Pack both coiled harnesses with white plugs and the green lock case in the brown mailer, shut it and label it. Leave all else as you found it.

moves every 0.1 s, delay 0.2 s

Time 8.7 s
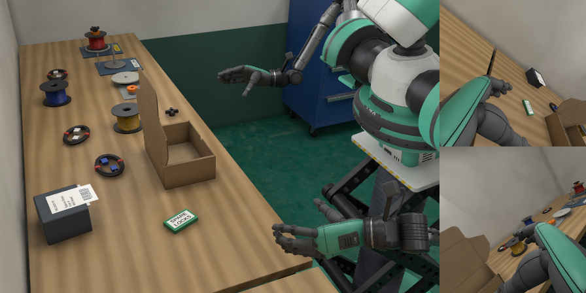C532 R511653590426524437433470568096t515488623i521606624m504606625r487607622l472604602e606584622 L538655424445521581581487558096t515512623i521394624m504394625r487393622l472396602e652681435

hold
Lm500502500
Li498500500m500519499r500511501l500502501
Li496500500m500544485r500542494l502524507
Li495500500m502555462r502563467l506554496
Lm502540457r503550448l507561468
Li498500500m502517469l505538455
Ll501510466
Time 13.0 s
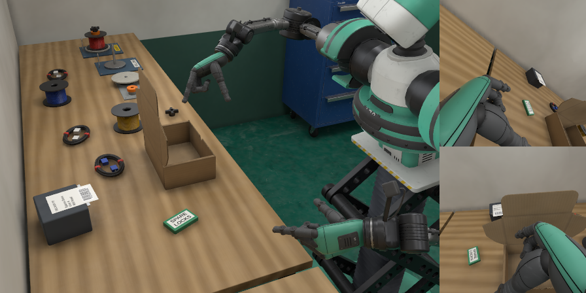C532 R488633525502579439400501498072t515488623i515606624m506544574r490541566l479539560e564611621 L538656424445521581581487558072t515512623i515394624m506456575r490460566l479461560e652681435

R499481504504504500500
R499486503503503500500e492505495
R500491502502502500500e493505495
hold
hold
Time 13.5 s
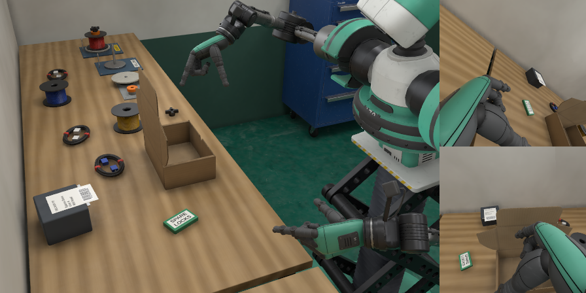C532 R487623527497584445400500506072t515488623i515606624m506544574r490541566l479539560e558613618 L538656424445521581581487558072t515512623i515394624m506456575r490460566l479461560e652681435

hold
R500500500
hold
B500499500
B500496501
B499493501
B499489502
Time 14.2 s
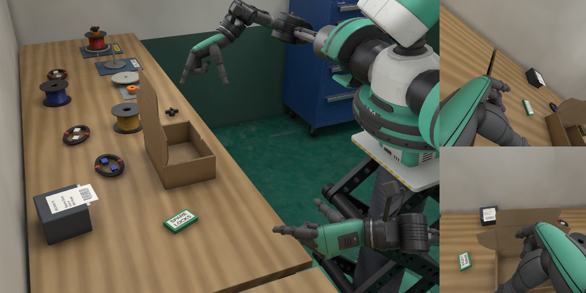C532 R487623527497584446400500506072t515488623i515606624m506544574r490541566l479539560e557614618 L538656424445521581581487558072t515512623i515394624m506456575r490460566l479461560e652681435

B499486502
B499482503
B498479504
B498476505
B498473505
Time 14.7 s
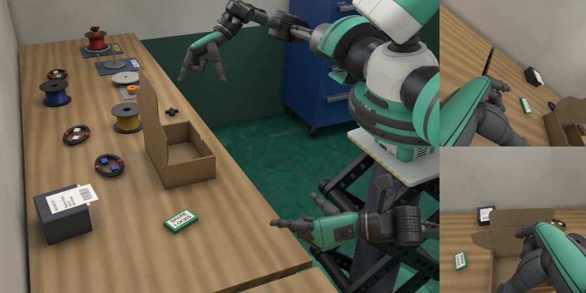C532 R485623533497584446400500505072t515488623i515606624m506544574r490541566l479539560e555614623 L537656430445521581580487558072t515512623i515394624m506456575r490460566l479461560e651681441

B497470505
B497466506
B497463507
B497460508
B496458508
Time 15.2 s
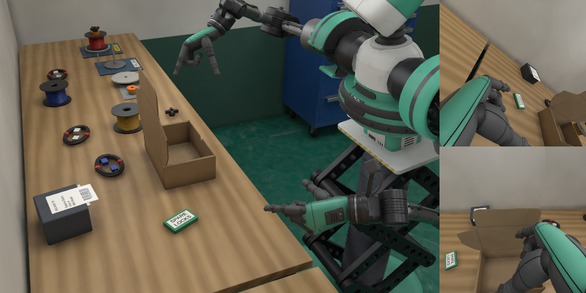C532 R480623546498584446400500503072t515488623i515606624m506544574r490541566l479539560e548614639 L534656445443521579579487560072t515512623i515394624m506456575r490460566l479461560e648681459

B496456508
B496453508
B497450509
B496448510
B496446510
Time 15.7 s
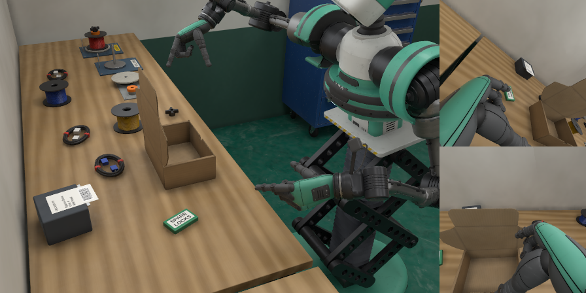C532 R474623562500584446400500500072t515488623i515606624m506544574r490541566l479539560e540614655 L531656463441521578577487562072t515512623i515394624m506456575r490460566l479461560e645681477

B495444510
B496442510
B495441511
B495440511
B495438511
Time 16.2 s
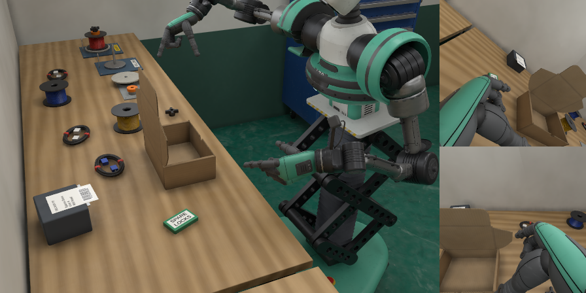C532 R465623585502584446400500497072t515488623i515606624m506544574r490541566l479539560e528614679 L525655487438521576575487565072t515512623i515394624m506456575r490460566l479461560e638681505

B496437511
B495436512
B495436512
B495435512
B495435512
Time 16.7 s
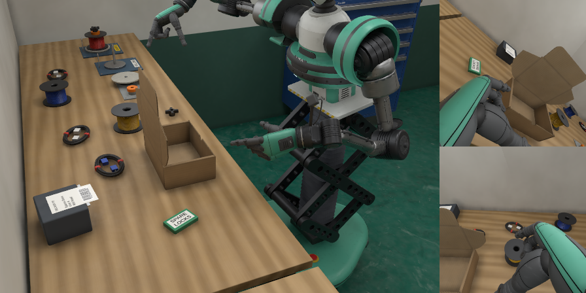C532 R453623609504584446400500493072t515488623i515606624m506544574r490541566l479539560e512614706 L517656514435521573572487568072t515512623i515394624m506456575r490460566l479461560e630681537

B495434512
B495434512
B495435512
B495436512
B495436511
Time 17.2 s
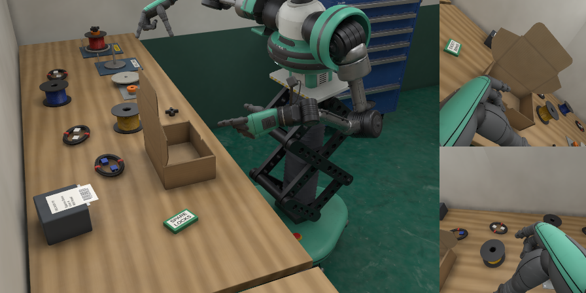C532 R440623634507584446401500488072t515488623i515606624m506544574r490541566l479539560e495614733 L508656542432521570569487571072t515512623i515394624m506456575r490460566l479461560e620681570

B495437511
B495438511
B495439511
B495440511
B495442511
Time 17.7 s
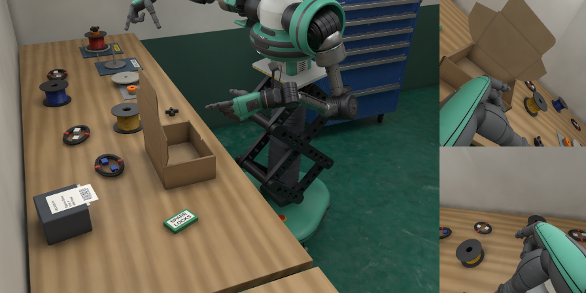C532 R425623660509584446401500484072t515488623i515606624m506544574r490541566l479539560e473614764 L497656571429521567566487574072t515512623i515394624m506456575r490460566l479461560e606681607

B496443511
B496445510
B496447509
B496450509
B496452509
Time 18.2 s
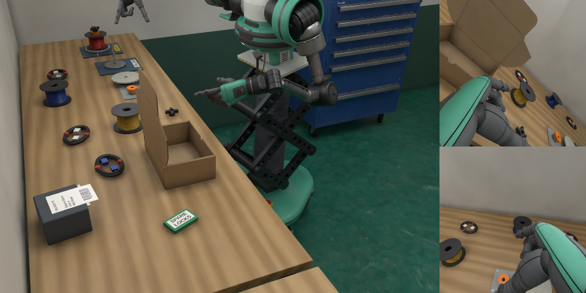C532 R413623679511584447402500481072t515488623i515606624m506544574r490541566l479539560e460614782 L488656592427521565563487576072t515512623i515394624m506456575r490460566l479461560e597681629

B496454508
B497457508
B497460507
B497463507
B497465506
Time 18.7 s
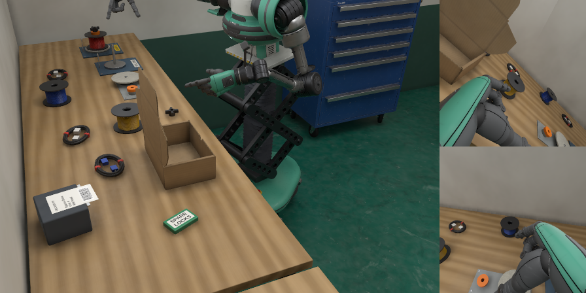C532 R401623697513584447403500477072t515488623i515606624m506544574r490541566l479539560e442614804 L478655613425521562561487578072t515512623i515394624m506456575r490460566l479461560e585681655

B497468506
B497471505
B498475505
B499478504
B499482503
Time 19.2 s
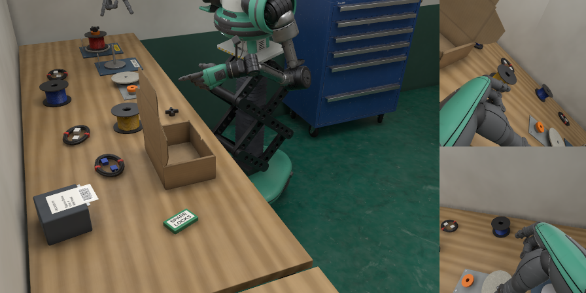C532 R393623707514584447403500476072t515488623i515606624m506544574r490541566l479539560e434614814 L473655625423521561559487579072t515512623i515394624m506456575r490460566l479461560e579681668

B499485503
B499488502
B499491502
hold
B500499500
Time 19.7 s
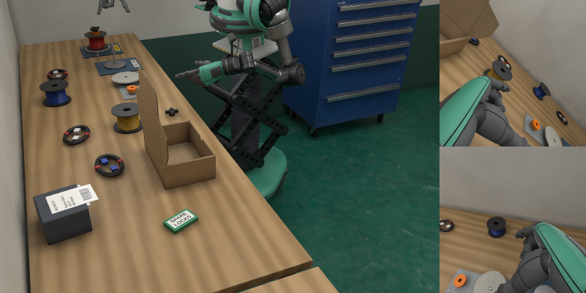C532 R389623713514584447403500475072t515488623i515606624m506544574r490541566l479539560e427614821 L469655631423521560559487580072t515512623i515394624m506456575r490460566l479461560e575681677

hold
hold
hold
hold
hold
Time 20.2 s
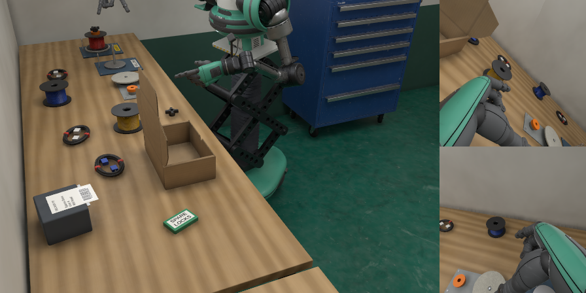C532 R389623713514584448403500475072t515488623i515606624m506544574r490541566l479539560e427614821 L469656631423521560559487580072t515512623i515394624m506456575r490460566l479461560e575681677

Re499507499
R500500500e497512495
Re496516493
Re496519492
R500500501e495525488
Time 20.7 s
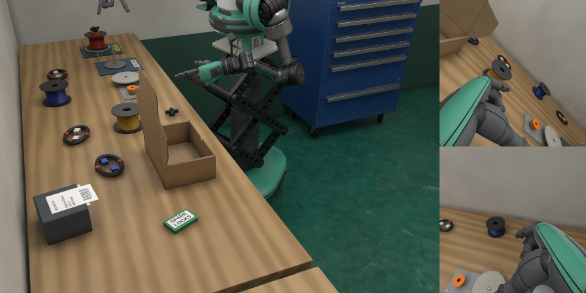C532 R389623713514584448403500474072t515488623i515606624m506544574r490541566l479539560e427617820 L469656631423521560559487580072t515512623i515394624m506456575r490460566l479461560e575681677

R500500501e495531485
R499500501e495536480
R499500501500501500500e495539474
Re496539470
R500501500e498538466
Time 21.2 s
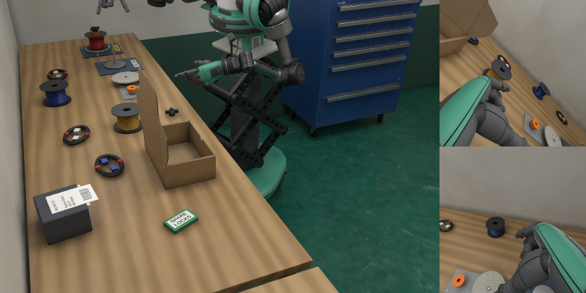C532 R389623713514584448403500474072t515488623i515606624m506544574r490541566l479539560e424630814 L469655631423521560559487580072t515512623i515394624m506456575r490460566l479461560e575681677

Re500535462
R500500500e502533460
Re503529458
R500500500e504526457
Re506522456
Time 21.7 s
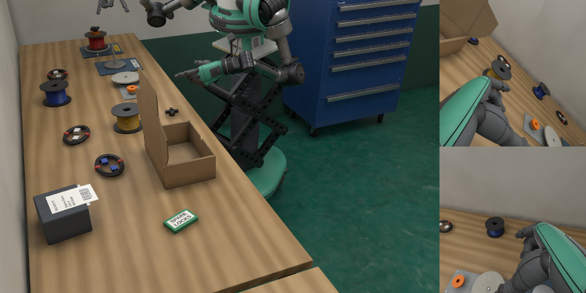C532 R389623713514584447403500475072t515488623i515606624m506544574r490541566l479539560e424649796 L469656631423521560559487580072t515512623i515394624m506456575r490460566l479461560e575681677

Re507517459
R500500499
hold
hold
hold
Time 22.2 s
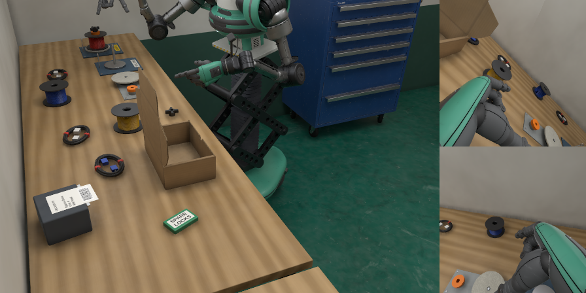C532 R389623713514584448403500475072t515488623i515606624m506544574r490541566l479539560e427659777 L469656631423521560559487580072t515512623i515394624m506456575r490460566l479461560e575681677

hold
R497503500
R491508502500501500500e502502510
R480516505e503501523
R471524507500502500500e505500532
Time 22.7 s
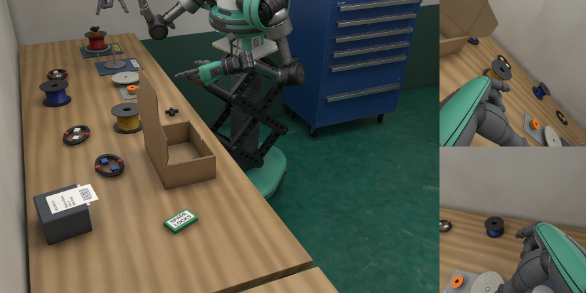C532 R387624713514584448403500475072t515488623i515606624m506544574r490541566l479539560e427659778 L469656631423521560559487580072t515512623i515394624m506456575r490460566l479461560e575681677

R464529509500503500500e508502527
R461532509499503500500e509506516
R459533509499503501500
R459534509500503501500
R459533509500503501500
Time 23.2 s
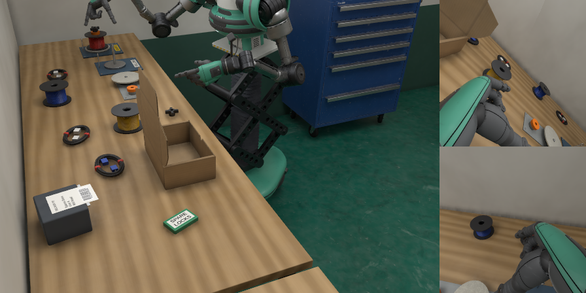C532 R371637717513584447402501478072t515488623i515606624m506544574r490541566l479539560e429660788 L469656631423521560559487580072t515512623i515394624m506456575r490460566l479461560e575681677

R460533509500503500500
R460533509500503500500
R459533509500503501500
R459534508500504501500
R459533508
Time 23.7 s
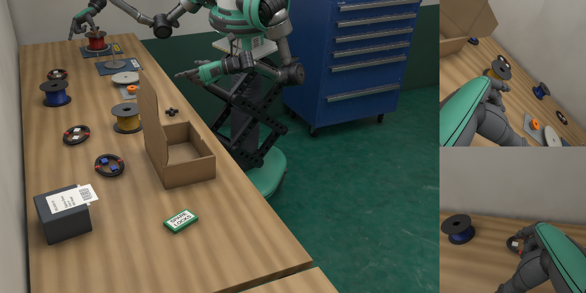C532 R350654722510584447402501482072t515488623i515606624m506544574r490541566l479539560e431661789 L469656631423521560559487580072t515512623i515394624m506456575r490460566l479461560e575681677

R460533508500503501500
R460532508500503501500
R463531507500503500500
R466527506500503500500
R475520504
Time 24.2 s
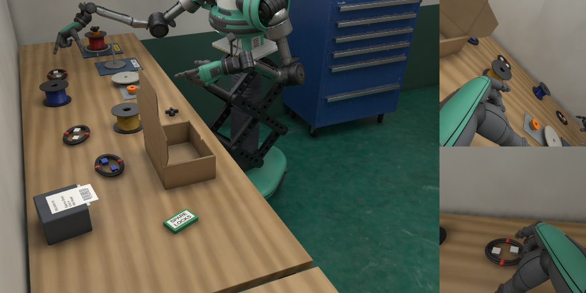C532 R329671727508584446401500486072t515488623i515606624m506544574r490541566l479539560e427658784 L469656631423521560558487580072t515512623i515394624m506456575r490460566l479461560e575681677

R485512502
R493505500
hold
hold
hold
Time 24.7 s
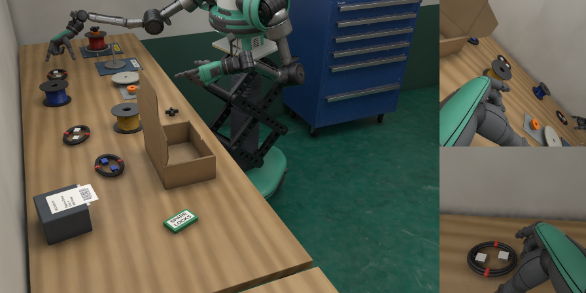C532 R320679729507584446401501488072t515488623i515606624m506544574r490541566l479539560e422653779 L469656631423521560559487580072t515512623i515394624m506456575r490460566l479461560e575681677

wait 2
R499503494
R498507487
R496513477
R495518472
R496521474
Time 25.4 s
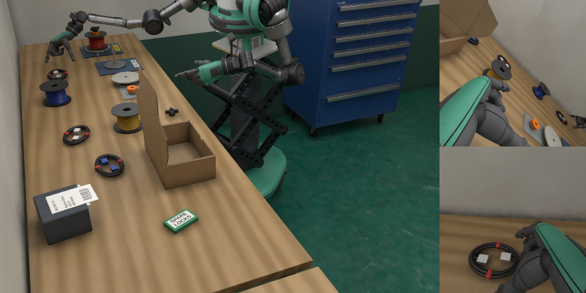C532 R319681725507584446401500489072t515488623i515606624m506544574r490541566l479539560e421652775 L469656631423521560559487580072t515512623i515394624m506456575r490460566l479461560e575681677

R498522482t500503501i500498501
R499519490t500508501i500492501
R501516494t500511501i500488501
R500509498t500511500i500489500
Rt500503501i500501500l500500499
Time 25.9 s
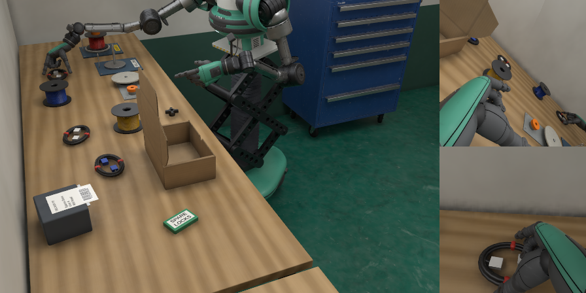C532 R317691716507584446401500488063t515493624i515599626m506544574r490541566l479539560e420650767 L469656631423521560559487580072t515512623i515394624m506456575r490460566l479461560e575681677

Rt499510503i499496502m501500498r500500498l500500498
Rt499517503i500486503m501500497r500500497l500500497
R501504500t499518502i501481503m500500497r500500497l501500497
Rm500500497r500500497
R502503500t499518502i500484502m500500497r500500497l501501498 L499500499t500498501i500502501
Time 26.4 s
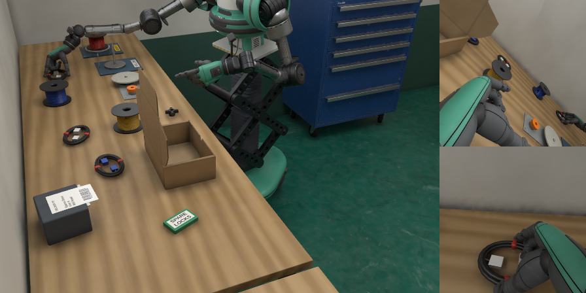C532 R317692715506584446401499489058t516497625i515597626m506544572r490540565l479539558e420650767 L469656631423521560559487580072t515512623i515394624m506456575r490460566l479461560e575681677

R501498500m500500497r500500497l500500498 L497500496498501498500t500495501i500504501m500500499r500499499
R501490500t500519502i499485502m500500497r500500497l500500498 L495499491495502496500t500499500i500501500r500499500
R503475499t501520502i499486502m500500497r500500497l500500498 L491499483491503493500
R507461497 L488499477488504490500t500501500
R519457493500499501500t502520502i500488501m500500497r500501498l500501498 L487499474487505489500
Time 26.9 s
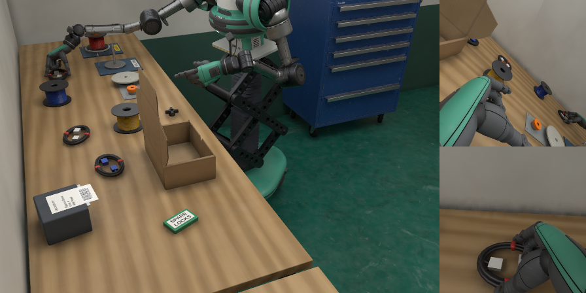C532 R317689715506584446401500489059t514495625i516594627m506544567r490540560l479539554e420650768 L468656629425527560560488580066t515510623i516401626m506456574r490460566l479461560e573680670

R532462489500498501500 L487499473486505488500
R541469486500497500500 L487499474486504488500
R545474484499497499500t501520502i500487502m500501499r499501499l500501499 L486499474486504489500
R547479483499497499500 L485499474486505489500
R549483482500496499500 L485499474486505488500
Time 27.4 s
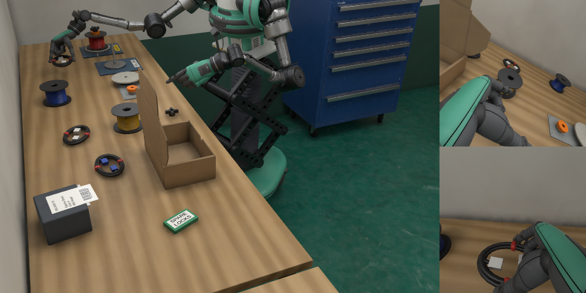C532 R331671710506584446401499487060t515494624i515595627m506544564r490541557l479541552e426659775 L461657615438555556564495576067t515510624i516400626m506456574r490459566l479461560e567672647

R550487481500496499500r500501499 L486499475486504489500
R551490481500496499500 L487500476487504489500
R551493481500497499500 L490500482490503491500
R551495480500497500500 L493499487492502494500
R551497480501496500500
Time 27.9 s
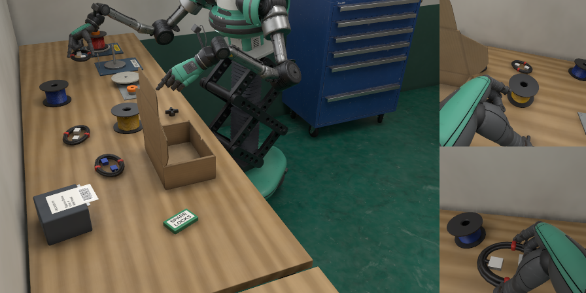C532 R354664701509584447402499482060t515494624i515595627m506545563r490542556l478541551e433666777 L455658603454576546570499572067t515510624i516400626m506456574r490459566l479461560e560663634

R551498480501496499500 L499499498
R551498480501496499500
R551499480
R551499480500497500500
R551499480501496499500
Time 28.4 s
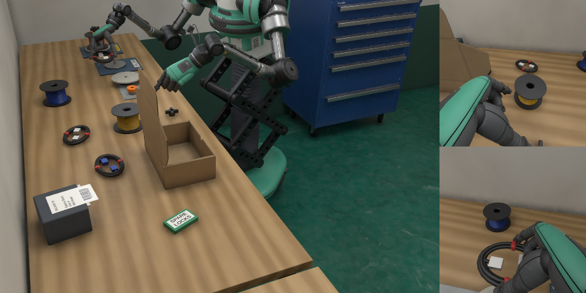C532 R380663690512585448403499477060t515494624i515595627m506545563r490542556l478541551e441672777 L454658599459582541571500571067t515510624i516400626m506456574r490459566l479461560e557660630

R550498481501496499500
R550498481501496500500
R547497482501496500500
R542495483
R531495487500498500500
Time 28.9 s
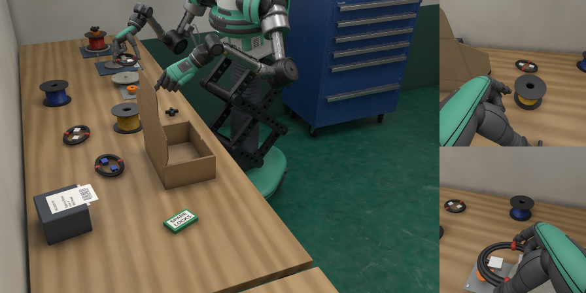C532 R409663679515585450404499471060t515494624i515595627m506545563r490542556l478541551e449677772 L454658599459581541571500571067t515510624i516400626m506456574r490459566l479461560e557660631

R520497492500498500500t500521503r500501499
R509499497
hold
hold
hold
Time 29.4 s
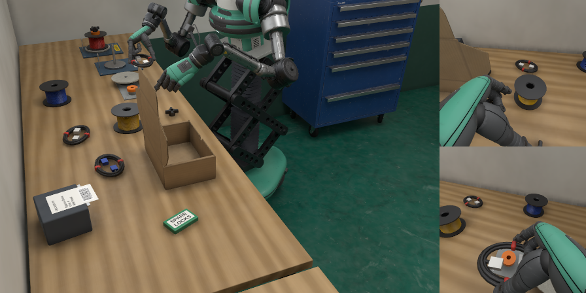C532 R420662674516586451405499469060t515495625i515595627m506545563r490543556l478541551e450678768 L454658599459581541571500571067t515510624i516400626m506456574r490459566l479461560e557660631

B501504500
B503511500
B506519500
R502500497 B508527500
B510535500
B512542500
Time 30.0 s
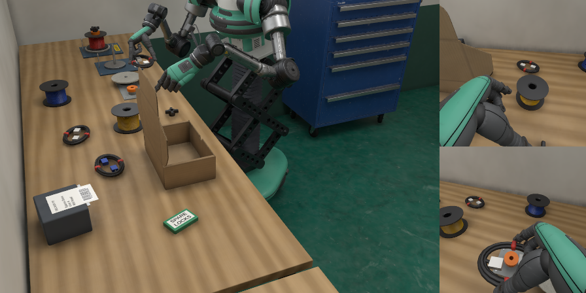C532 R421661672516585451405500469060t515494625i515595627m506545563r490543556l478541551e452678765 L455657596459582541571500571067t515510624i516400626m506456574r490459566l479461560e559660627

B514548500
B515553500
B517558500
B518563501
B519567501
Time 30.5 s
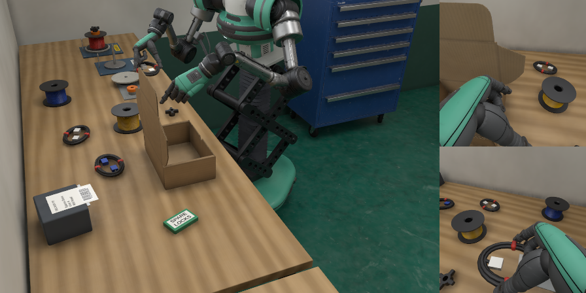C532 R430662650516586451405500468060t515494625i515595627m506545563r490543556l478541551e460678743 L463658574459582541571500571067t515510624i516400626m506456574r490459566l479461560e567660605

B520570500
B521571500
B521572500
B521572500
B521572500
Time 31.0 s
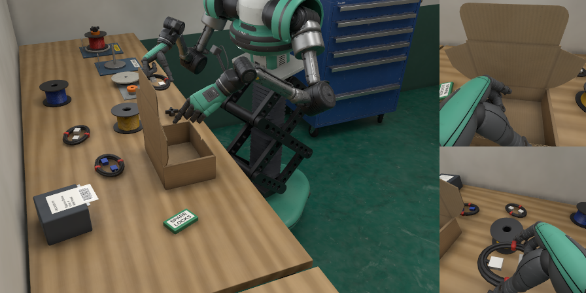C532 R445662612516586451405500468060t515494625i515595627m506545563r490543556l478541551e476678702 L478658536459581541571500571067t515510624i516400626m506456574r490459566l479461560e583660565

B520570500
B519567501
R500499501 B518563500
B517558500
B515553500
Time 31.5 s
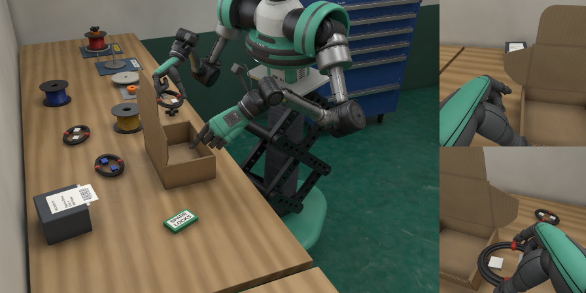C532 R459662577516586451405500468060t515494625i515595627m506545563r490543556l478541551e489678668 L492658501459581541571500571067t515510624i516400626m506456574r490459566l479461560e597660531

B513547501
B512541500
B510534500
B508526500
B505518500
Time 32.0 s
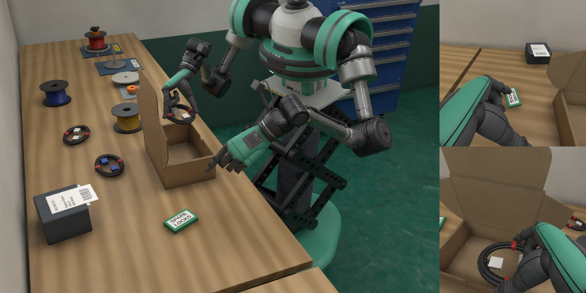C532 R468661553516586451405499468060t515494625i515595627m506545563r490543556l478541551e498678645 L502658477459581541571500571067t515510624i516400626m506456574r490459566l479461560e606660508

B503510500
hold
hold
hold
hold
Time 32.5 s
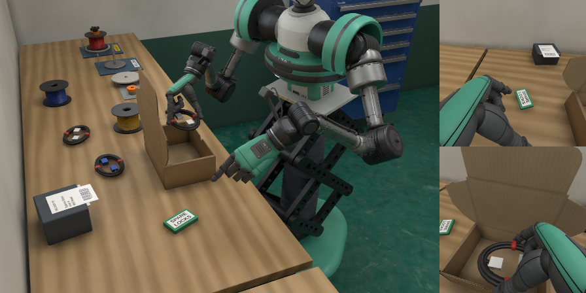C532 R471662546516586451405500468060t515494625i515595627m506545563r490543556l478541551e500678640 L504658471459581541571500571067t515510624i516400626m506456574r490459566l479461560e608660503

Rt499521502i501487502
hold
hold
hold
R499503496 L496504498
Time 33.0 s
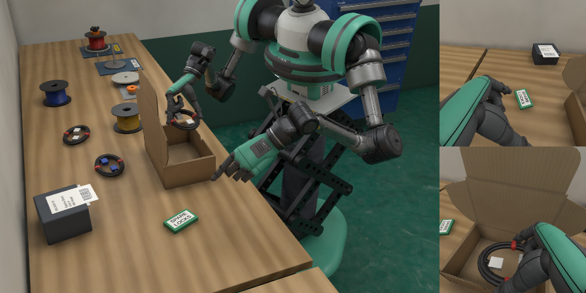C532 R470662547516586451405500468060t514495625i516595627m506545563r490543556l478541551e500678641 L504658471459581541571500571067t515510624i516400626m506456574r490459566l479461560e608660503

R497509491t502520502 L491509495
R494516483 L483518490500501500500
R492523477500501500500 L476525486500502500500
R492529475 L473528485
R493534479500501500500 L472528484500501501500
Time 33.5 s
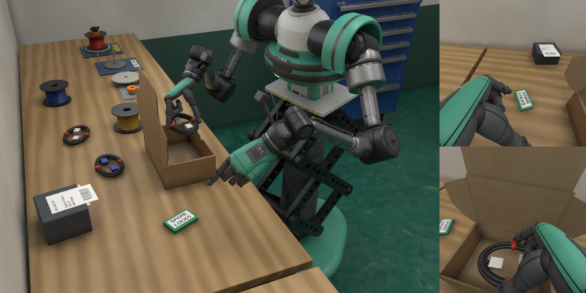C532 R469666542516586451405500468060t514495625i516595627m506545563r490543556l478541551e501678638 L499663468460581542571500570067t515511624i516400626m506456574r490459566l479461560e602661503

R496537488 L473527485500501501500
R499538495 L474526486
R499533500 L480520489499500500500
R500526501 L487513493499500500500
R500518501t502520502i499487502 L494506496
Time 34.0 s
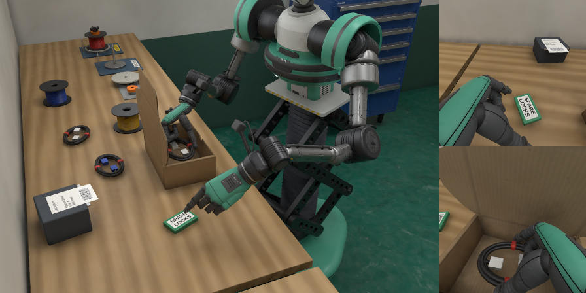C532 R466685534516586451405500469059t514495625i516595627m506545563r490543556l478541551e506680640 L486677461460581543573499568067t515510624i516400626m506456574r490459566l479461560e589660504

R501513500t502515502i499490501 L498502499
R500507500t500505501i500497501
Rt499499500i501500500
Rt499499500i501501500
hold
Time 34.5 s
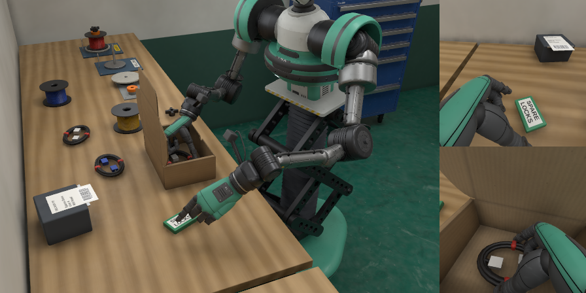C532 R466692535516586451405500469060t515495625i515595627m506545563r490543556l478541551e507681642 L483680459461581543573500568067t515511624i516400626m506456574r490459566l479461560e587660504

hold
hold
R500494501t500502500e495498500 L495503502
R499486503i500499500 L489507505
R499472507t500502500 L481514509
